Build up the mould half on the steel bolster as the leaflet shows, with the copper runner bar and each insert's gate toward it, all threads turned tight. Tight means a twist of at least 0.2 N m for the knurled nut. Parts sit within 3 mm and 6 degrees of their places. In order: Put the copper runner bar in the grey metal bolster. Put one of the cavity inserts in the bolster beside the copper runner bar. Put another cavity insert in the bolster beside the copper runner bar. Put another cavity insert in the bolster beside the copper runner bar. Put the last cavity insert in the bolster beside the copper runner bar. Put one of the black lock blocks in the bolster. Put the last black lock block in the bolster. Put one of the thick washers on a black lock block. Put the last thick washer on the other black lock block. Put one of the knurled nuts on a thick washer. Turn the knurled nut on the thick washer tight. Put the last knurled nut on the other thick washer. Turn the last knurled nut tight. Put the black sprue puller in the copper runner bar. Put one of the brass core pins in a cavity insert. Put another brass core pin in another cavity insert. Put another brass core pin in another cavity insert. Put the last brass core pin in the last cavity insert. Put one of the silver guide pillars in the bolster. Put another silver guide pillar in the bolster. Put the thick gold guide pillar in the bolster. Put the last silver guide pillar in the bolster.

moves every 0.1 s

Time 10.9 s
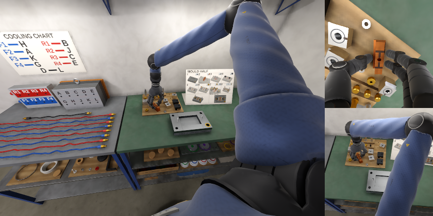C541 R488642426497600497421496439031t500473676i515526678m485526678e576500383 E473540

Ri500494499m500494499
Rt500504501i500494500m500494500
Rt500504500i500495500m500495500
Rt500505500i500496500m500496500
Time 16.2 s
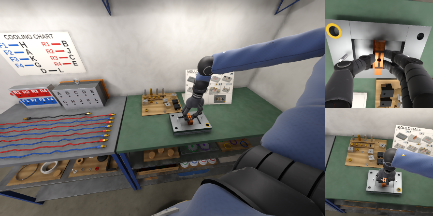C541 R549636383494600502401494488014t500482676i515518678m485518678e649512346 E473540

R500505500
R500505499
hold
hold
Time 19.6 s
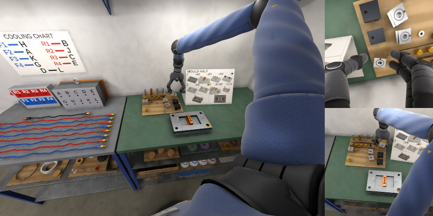C541 R530627455498600499401498517054t500461676i515537678m485537678e594497376 E473540

R501516529501504500500
R501517513502502500500
R502511502502501500500
hold
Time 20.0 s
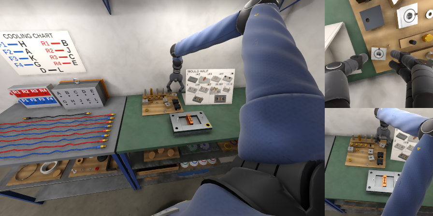C541 R530634466498600499402499522054t500461676i515537678m485537678e589502380 E473540

hold
hold
R499507499501501500500
R500516499
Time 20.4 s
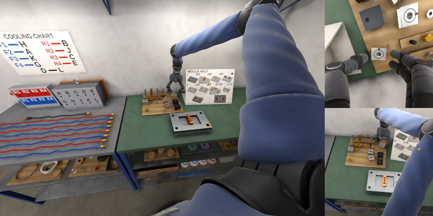C541 R530635466498600500403498523054t500461676i515537678m485537678e589502381 E473540

R500519498
R500514498
R499506498
hold
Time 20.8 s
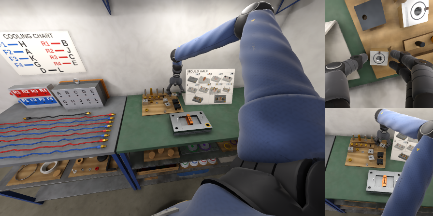C541 R530642466498600500403498523054t500461676i515537678m485537678e589506382 E473540

hold
Rt500504500i500496500m500496500
Ri500495500m500495500
Rt500504500i500495500m500495500
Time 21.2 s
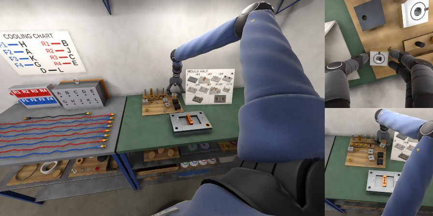C541 R530642466498600501403498523051t500462676i515536678m485536678e589506382 E473540

Rt500504500i500495500m500495500
Rt500504500i500495500m500495500
Rt500504500i500495500m500495500
Rt500504500i500500499m500500499
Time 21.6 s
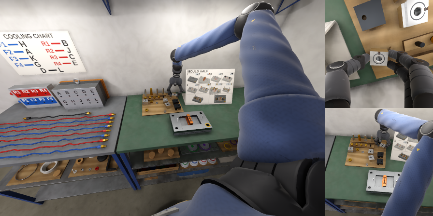C541 R530642466498600501403498523041t500467676i515531678m485531678e589506382 E473540

Rt500505499i500496499m500496499
Rt500516495i500487496m500487496
Rt500525490i500478493m500478493
R500497499t500527489i500477492m500477492
R500492499t500527490i500477493m500477493
R500486498t500527490
R499481498
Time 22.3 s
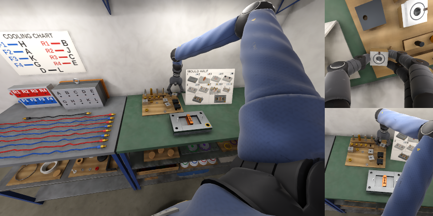C541 R530640465498600500403498523037t500470676i515529678m485530678e589505381 E473540

R499479499
R499485499
hold
R500497499
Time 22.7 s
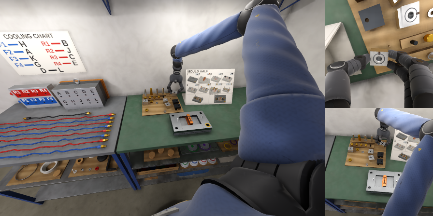C541 R530635466498600501403498523037t500470676i515529678m485530678e590502380 E473540

hold
hold
hold
R499496497
hold
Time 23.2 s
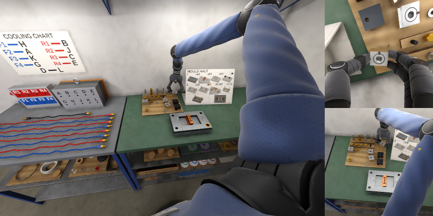C541 R530635466498600500403498523037t500470676i515529678m485530678e590502380 E473540

hold
hold
R498487494501495500500
R496477487501488500500
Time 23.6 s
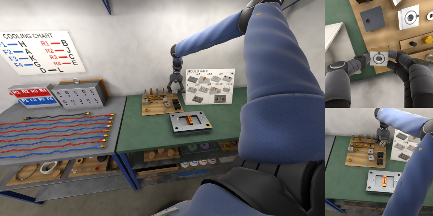C541 R530634465498600501402498521037t500470676i515529678m485530678e590501379 E473540

R491471473500480500500e505482490
R487472459500473499500e507480488
R486476451500470499500e508478486
R487481448499469499500
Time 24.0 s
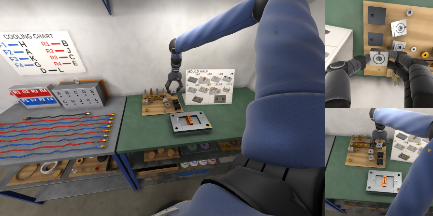C541 R525623448499600501402499480037t500470676i515529678m485530678e595491373 E473540

R492485446499469500500
R498488445499469500500
R505490444499469500500
R510492444498469499500
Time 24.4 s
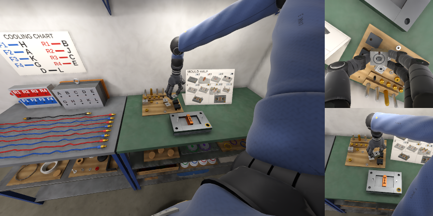C541 R525620425499600500421499438037t500470676i515529678m485530678e602482364 E473540

R513493445498469499500
R516495446499469500500
R518497446499469500500
R520498447498469500500e530500480
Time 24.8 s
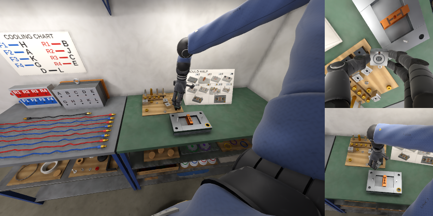C541 R532619403500600500457500410037t500470676i515529678m485530678e613477355 E473540

R521499447498469500500
R521500448498470500500
R519506452499471499500
R516512458499474499500
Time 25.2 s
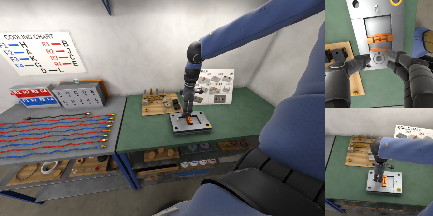C540 R540621383500600499499499400037t500470676i515529678m485530678e625478346 E473540

R509517474499483500500
R503516489499492500500
R500510497499497499500
hold
